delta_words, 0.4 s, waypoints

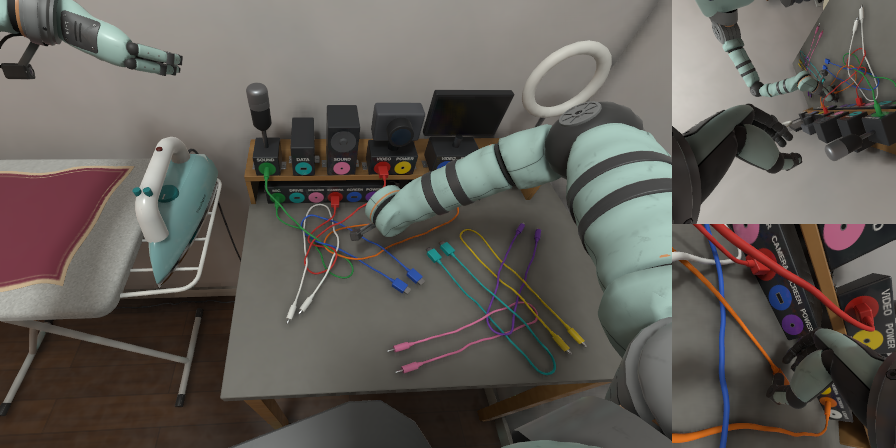R 145 597 475, 30 95 7, -8 -5 100, 10, tips 14 24 90, 14 55 92, 6 37 63. L -236 226 463, 45 53 72, -85 0 53, 20, tips 13 -23 105, 18 -55 105, 4 -56 105. Base. Head -19 46. Camera 607, 3 79 61, 100 -3 0

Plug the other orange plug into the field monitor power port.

R left 3 down 14 away 2 tipaway 0t500500500i500500500m500500500 L near 1 open 1t500500500i500500500 B500500500
